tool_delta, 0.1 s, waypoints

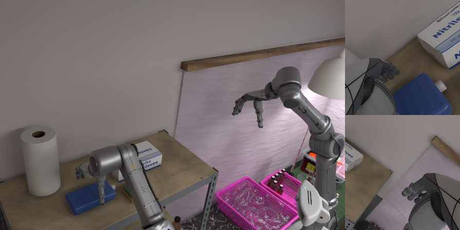R 363 532 1021, 0 100 0, -63 0 78, 104, tips 9 -10 133, 25 112 135, 7 113 135, -11 113 131. L -195 755 790, 0 100 0, 62 0 -79, 104, tips 7 25 126, 25 -128 126, 6 -128 126, -11 -128 122. Camera 805, 5 47 88, 99 -11 0

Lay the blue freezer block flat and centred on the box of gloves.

R501501500500500500500 L501500515500500500500t501491504i500510507m500509506r500509506
